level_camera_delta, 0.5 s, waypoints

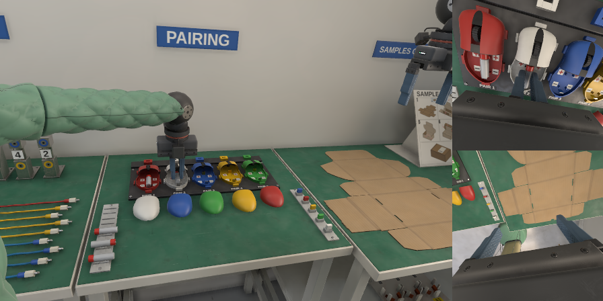R 494 162 676, 0 100 0, 96 0 27, 110. L -112 459 736, 0 100 0, 97 0 24, 13. Base. Camera 494, 3 45 89, 100 -8 0

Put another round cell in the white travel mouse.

R500500500500500500500 L501516499500500500487 B500500500
